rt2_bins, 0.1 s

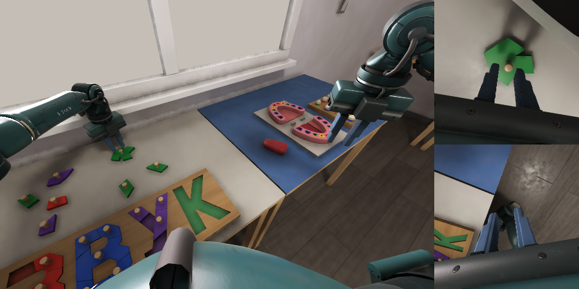R 341 -346 237, 0 0 -100, -53 -85 0, 24. L 627 271 52, -1 1 -100, 70 -72 -1, 24. Base. Camera 111 -15 489, 71 -14 -69, -19 -98 0

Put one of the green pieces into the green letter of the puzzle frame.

0 128 128 128 128 128 128 200 128 128 128 128 128 128 200 128 128 128
